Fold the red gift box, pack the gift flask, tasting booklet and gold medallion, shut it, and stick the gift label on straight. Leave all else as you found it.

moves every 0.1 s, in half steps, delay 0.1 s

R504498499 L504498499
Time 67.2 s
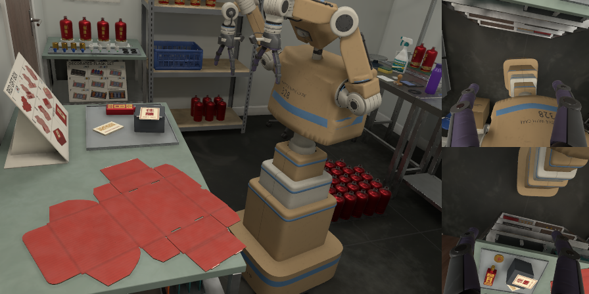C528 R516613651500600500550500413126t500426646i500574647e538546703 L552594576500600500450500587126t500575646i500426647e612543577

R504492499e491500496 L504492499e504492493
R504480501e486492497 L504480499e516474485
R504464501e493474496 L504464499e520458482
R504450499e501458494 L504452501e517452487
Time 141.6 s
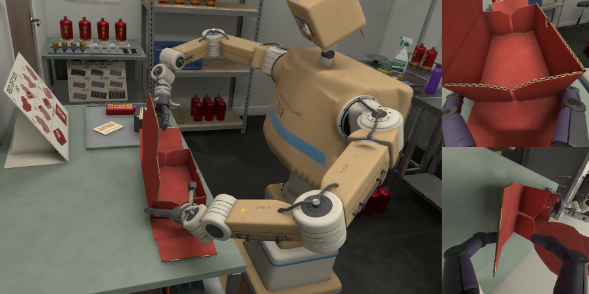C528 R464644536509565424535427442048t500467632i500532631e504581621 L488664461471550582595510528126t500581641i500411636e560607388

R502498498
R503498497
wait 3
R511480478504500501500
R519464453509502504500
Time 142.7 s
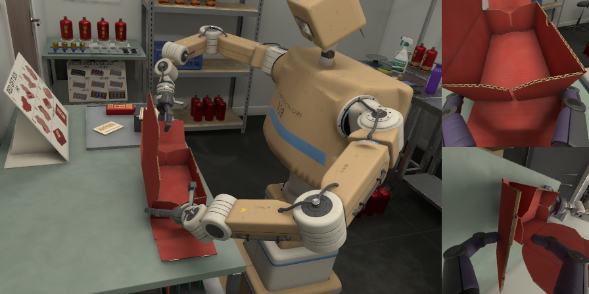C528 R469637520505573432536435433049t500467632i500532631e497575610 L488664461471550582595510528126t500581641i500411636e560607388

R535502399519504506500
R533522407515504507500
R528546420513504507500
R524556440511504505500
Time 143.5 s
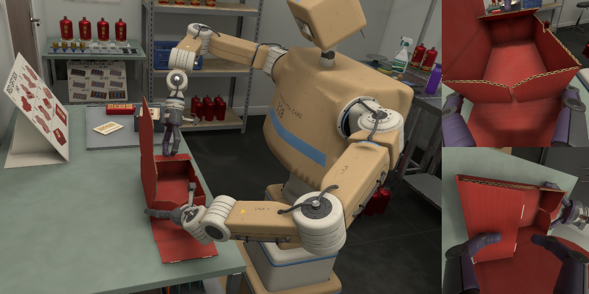C528 R475640501499582443536447424046t500469632i500532631e492571596 L488665460471550582596510528126t500581641i500411636e560607388

R465474601487498495500t500499498e533502589
R465488601491498496500t500499498
R461496602493498496500
R459504600
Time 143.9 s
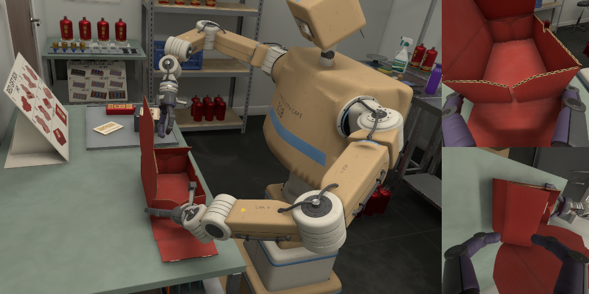C528 R468635522503577436536439429047t500468631i500532631e499572613 L488665461471550582595510528126t500581641i500411636e560607388

R460528587496500499500
R464554570
R471576549
R479584530500500500500
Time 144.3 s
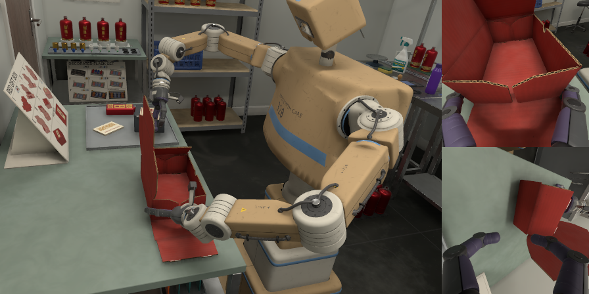C528 R459644539504575434536437431048t500468630i500532631e502578618 L488665461471550582595510528126t500581641i500411636e560607388

R489558514
hold
hold
Lt500486505i500521509
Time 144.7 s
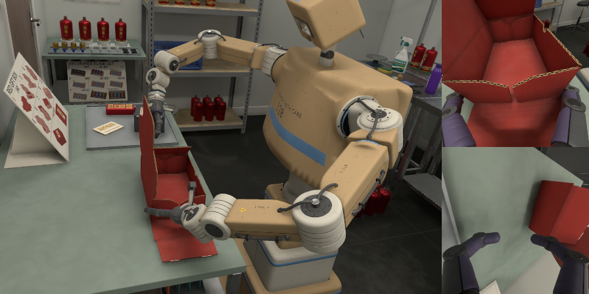C528 R457654542504575434536437431048t500468630i500532631e501581617 L488665461471550582595510528126t500581641i500411636e560607388

hold
hold
R520488457504500501500e488490481
R539480417508500502500e481484465
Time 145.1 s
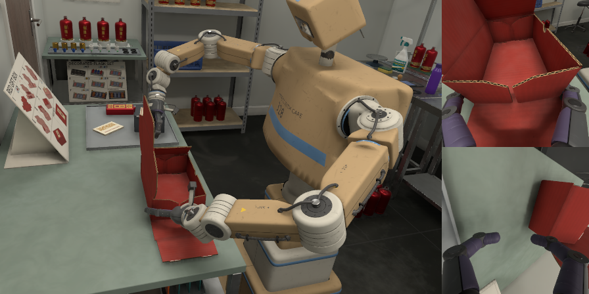C528 R458653539504575434536438430048t500468630i500532631e500581616 L488665461471550582595510528126t500581641i500412636e560607388

R547478400509502504500
R547482400509502504500
R546494402513504505500
R544506412519504506500
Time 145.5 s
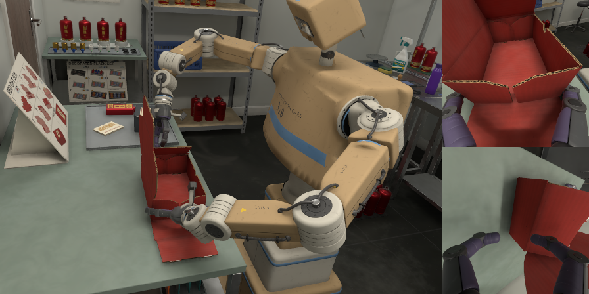C528 R467651518501581441536445425048t500468630i500532631e494578605 L488665461471550582595510528126t500581641i500412636e560607388

R537516435525506508500
R528520457530508511500e478474405
R517520477536508512500i500503502
R506514491536508512500
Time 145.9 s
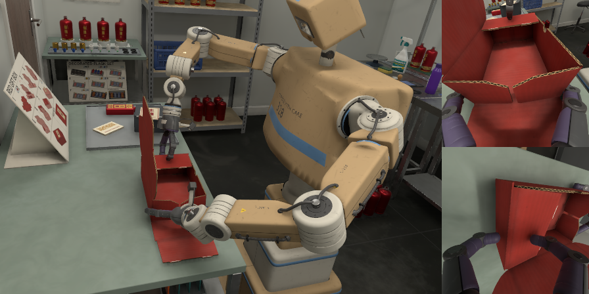C528 R472654508493591459535464414047t500468630i500531629e490573587 L488665460471550582595510528126t500582641i500412637e560607388

R500514498536508512500i500502503
R500516500536508512500
R500518502538508513500
R500516502534508512500
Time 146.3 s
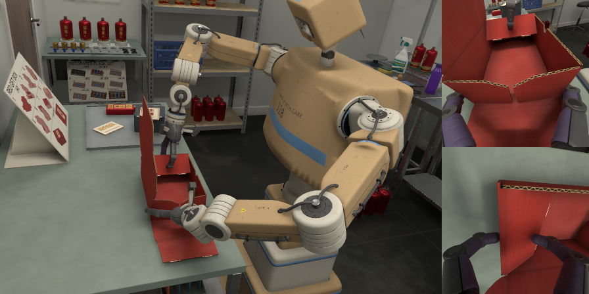C528 R472658507483597484532490406049t500468630i500533631e490569568 L488665460471550582595509528126t500582641i500412636e560607388

R500508502523506507500
R499502504509502504500i500499501
hold
Ri500498501
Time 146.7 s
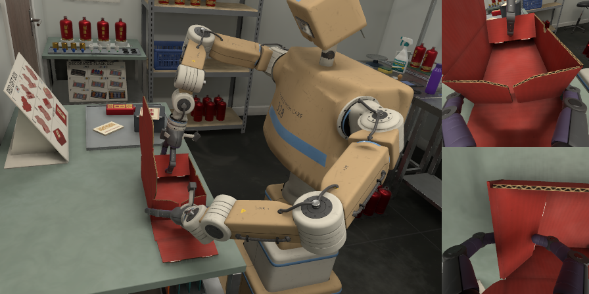C528 R471659507480598493530500405050t500468630i500534632e491569560 L488665460471550582595510528126t500582641i500412636e560607388

R501500504i500498500
hold
Ri500497500
Ri500497499 L502496502
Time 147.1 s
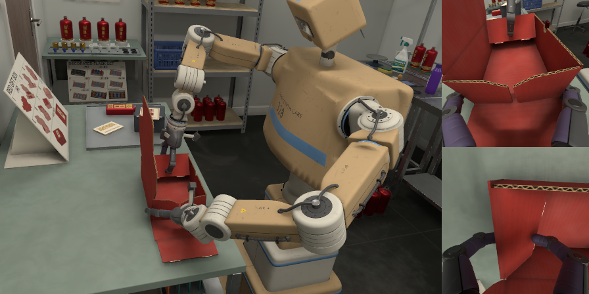C528 R471659507480598494530500405049t500468630i500533632e491569560 L488665460471550582595510528126t500582641i500412636e560607388

hold
hold
R501502504499500504500t500499501i500498500 Lt500476508i500532511
R501504504498500510500t500503500i500493498 Lt500474508i500535512
R503506505497502512500 Lt500474508i500535512
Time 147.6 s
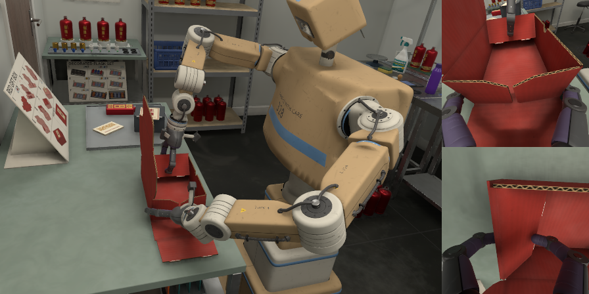C528 R471660507478597493530500405049t500467631i500533631e491569560 L488665461471550582595510528126t500581641i500412637e560607388

R503506505495502511500 Lt500474508
R503506507496500509500t500502498
R500506508496500509500t500505498i500493498
R500506508498500510500i500494499
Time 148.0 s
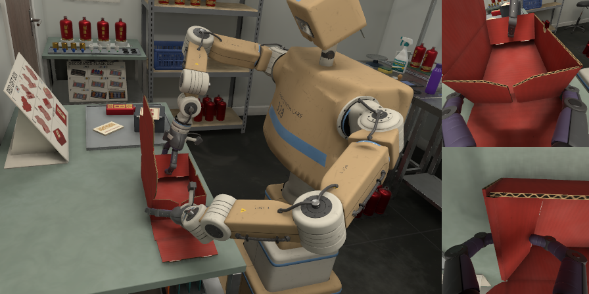C528 R471661508470595491529500404042t500470630i500529630e490570562 L488665461471550582596510528126t500581641i500412637e560607388

R500506508498500510500t500503500
R501504506498500510500i500495499
R501506506496500509500t500502500
R501508506496500509500i500495499
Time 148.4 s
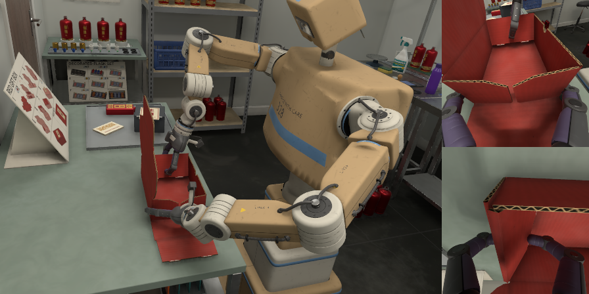C528 R471663509464593489529500404035t500474629i500526629e490571562 L488664461471550582596510528126t500581641i500412637e560607388

R500510508497500512500t500502500
R501510506497500514500t500502500i500496500
R501510506497498514500t500502500
R501508506495500511500t500503500i500496500e500506498
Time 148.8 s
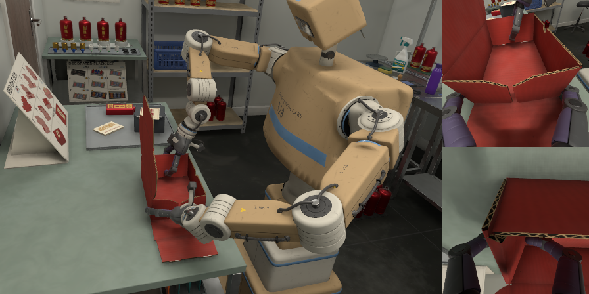C528 R470665510456589487529500404029t500476629i500523629e490574562 L488665461471550582596510528126t500581641i500412637e560607388

R503508505495500511500t500503499i500495499
Rt500503499i500494499
Rt500504499i500493498
Rt500504499i500493498
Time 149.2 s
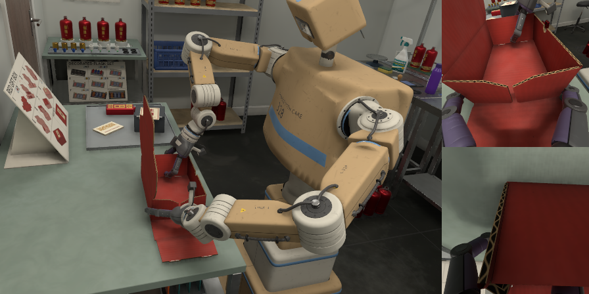C528 R470667510451586485529500404023t500480628i500519629e490574561 L488664461471550582596510528126t500581641i500412637e560607388

Rt500505499i500492497 L502496502500500500500
R502498502t500505499i500492497 L502498502
R499500504t500506498i500492497 L499500504
R497500503t500507498i500492497 L499500504500500502500
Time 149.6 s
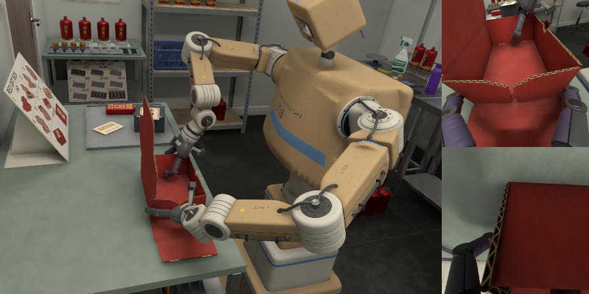C528 R470667511451586485529500404015t500483628i500514628e490575561 L488665460471550582596510528126t500581641i500412637e560607388

Rt500507498i500492497
Rt500507498i500492497
Rt500508497i500492497
Rt500509497i500492497
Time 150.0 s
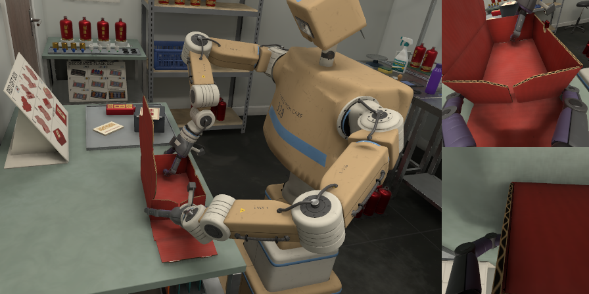C528 R469667511451586485529500404005t500486628i500508627e490575562 L488665460471550582596510528126t500581641i500412637e560607388

Rt500510496i500491497
Rt500511495i500490495
Ri500489494
Rt500511494i500488493
Ri500487493
Ri500488494
Rt500510495i500489495
Ri500490495
Rt500509495i500491496
R502504498i500493496 Lt500477507i500531511
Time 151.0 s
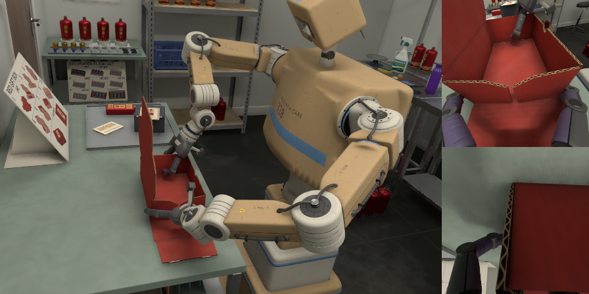C528 R469667511451586485529500404004t500487629i500508628e490575562 L488665460471550582596509528126t500581641i500412637e560607388

R504514499t500508496i500493497 Lt500479507i500528511
R504522499 Lt500481507i500526511
R506528499t500508496 Lt500482507i500525510
R506524499i500490494 Li500524510
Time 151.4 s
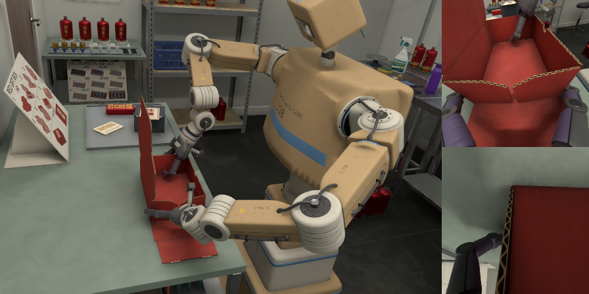C528 R469669511451586485529500404004t500487628i500509628e490576562 L488665460471550582596508528126t500581641i500412636e559607388

Rt500509496i500489494 Lt500483507i500523510
R504522499 Lt500483506
R504522499 Li500522509
hold
Rt500505498i500494497
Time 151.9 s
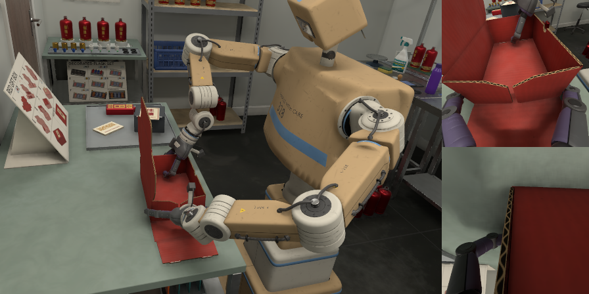C528 R469669511452586485529500404004t500487628i500508628e490576562 L488665460471550582596508528126t500581641i500412636e559607388

Rt500500499i500499500
Rt500498500i500502500
Rt500496500i500505500
Rt500495501i500509501
Rt500494501i500509502
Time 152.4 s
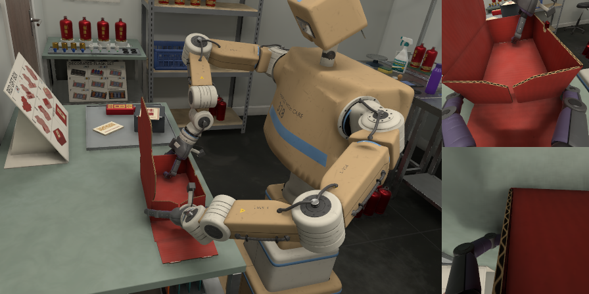C528 R470669511454587485530499405011t500483628i500511628e489576563 L488665460471550582596509528126t500581641i500412636e559607388

Rt500497501i500506502
Rt500500501
hold
hold
hold
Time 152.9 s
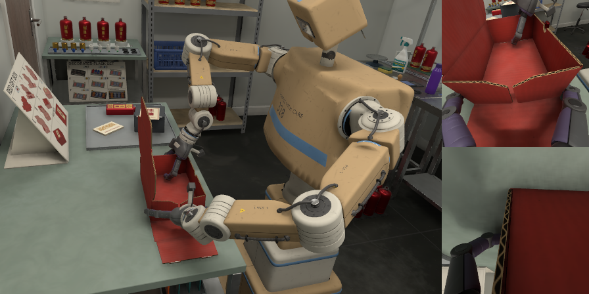C528 R470669511454587485530499405021t500480630i500518630e489576563 L488665460471550582596509528126t500581641i500412636e559607388

R498518502497502512500
R496518501497502514500
R496518501499502514500
R498518502499502514500
R498520502
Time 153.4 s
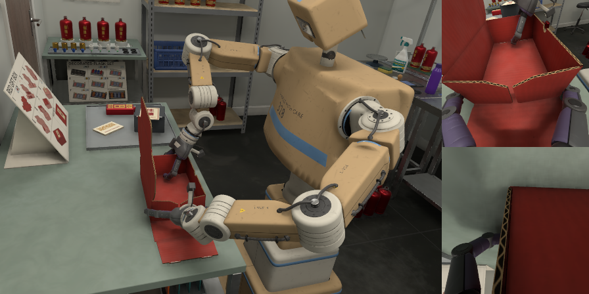C528 R469669511451586484530499405021t500480630i500518630e489577563 L488665460471550582596509528126t500581641i500412636e559607389

hold
hold
R498512502500502508500 Lt500492503i500510505
R498502500501502504500 Lt500501500i500500501
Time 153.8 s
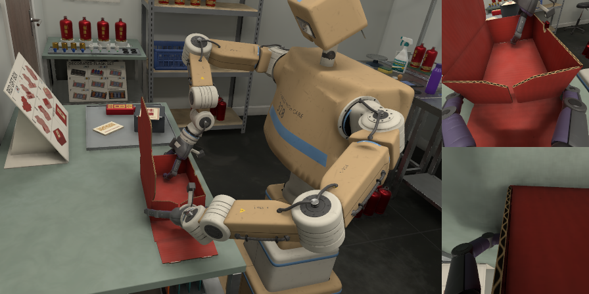C528 R469669511451586484530499405021t500480630i500518630e489576563 L488665460471550582596509528126t500581641i500411636e559607389

R498494500501502504500 Lt500502499i500498500
R498488498501500504500 Li500499500
R502488500500500502500
R502492502500500502500
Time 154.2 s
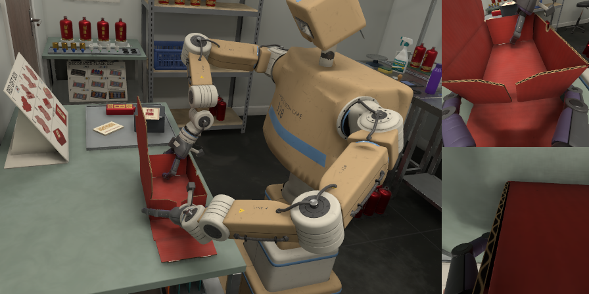C528 R469667510452586484530500405023t500480630i500519630e490575562 L487665461471549582596510528126t500585639i500406633e560607388

Li500504502
Lt500498501i500505503
Lt500497501i500505503
Li500505503
Lt500496501i500506503
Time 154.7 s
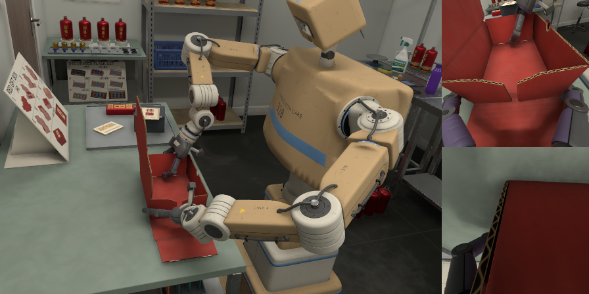C528 R469667510451586484530500405023t500480630i500520631e490575562 L488665461471549582595510528126t500585639i500407634e560607388

Rt500501499i500499500
R501498504 Lt500496502i500506503
hold
R501498504 Li500506503
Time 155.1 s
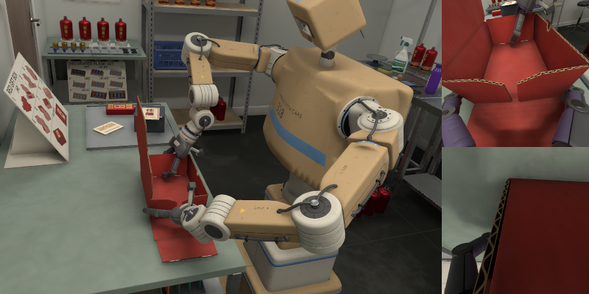C528 R469667510451586484530500405023t500481630i500520631e490575562 L488665461471549582595510528126t500585638i500409635e560607388

Lt500495503
Rt500500501
Ri500498500 Li500505503
Rt500504501i500499500 Lt500494503
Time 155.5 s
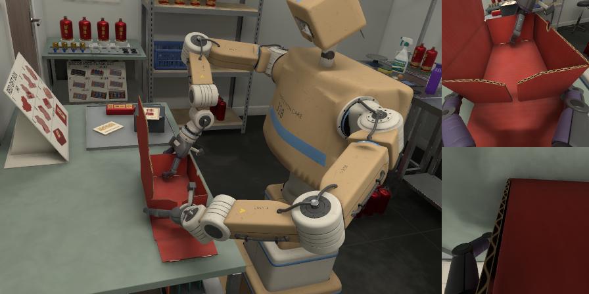C528 R469667510451586484530500405022t500481630i500520631e490575563 L488665461471550582596510528126t500585639i500409635e560607388

Rt500505500
R501498504t500500499 Lt500494503
Rt500504497i500489495 Li500506504
Rt500510493i500480489 Lt500493503
Rt500514491i500476485
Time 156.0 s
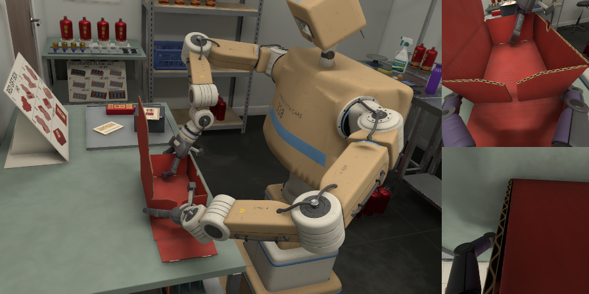C528 R469667511451586484530500405015t500484629i500516630e489575563 L488665461471550582596510528126t500584639i500408635e560607388

Ri500485491
Rt500514493i500486494 Li500508505
R504496501 Lt500494504
Rt500515491i500484492 Li500509505
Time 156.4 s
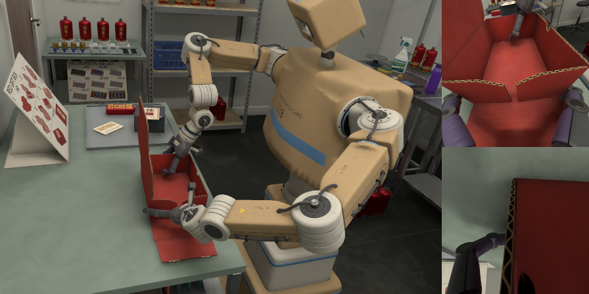C528 R469667511451586485530500405005t500488629i500509627e489575563 L488665461471550582596510528126t500583639i500407634e560607388

R503498503t500516490i500482490
R504498501 Li500509505
Li500509505
Lt500492503
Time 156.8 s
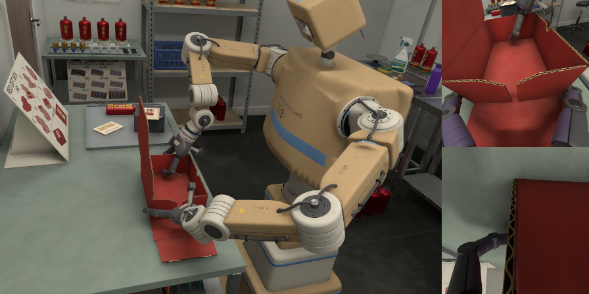C528 R469667511451586484530500405004t500488630i500509628e489575563 L488665460471550582596510527126t500584640i500409635e560607388

hold
R504502501t500514490i500483491
R504512501i500485492
R504520501t500513491i500486493 Li500509505
R506526501t500512492
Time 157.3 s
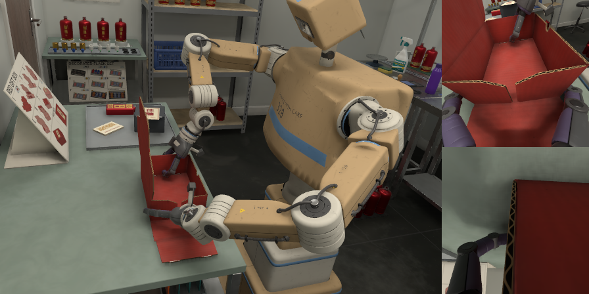C528 R469668511450585484530500405004t500489629i500509628e489576563 L488665461471550582596510528126t500583640i500409635e560607388

R506528501t500511494i500485492
Li500509505
Li500509505
R506522501t500511495i500486492
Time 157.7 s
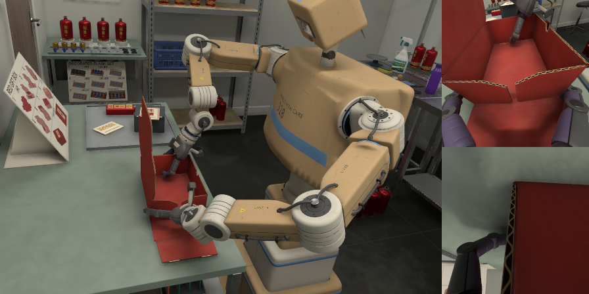C528 R469669511451586485530500405004t500488628i500509628e489577563 L488665461471550582596509528126t500583640i500409635e559607388

hold
Rt500505497i500492496 Li500509505
Rt500500499i500499500
Rt500498500i500502500
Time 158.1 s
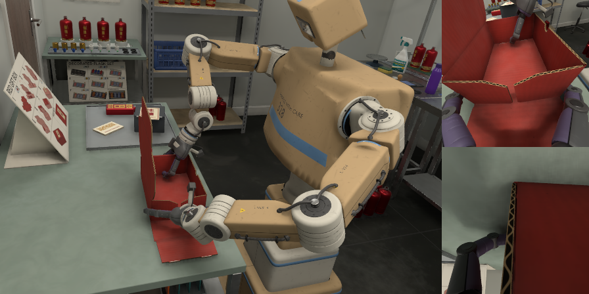C528 R469669511452586485530500405005t500487628i500509628e489577563 L488665460471550582596510528126t500583640i500410636e559607388

Rt500496500i500505500 Li500508505
Rt500494502i500509501 Lt500494503
Rt500493502
Rt500497501i500505502
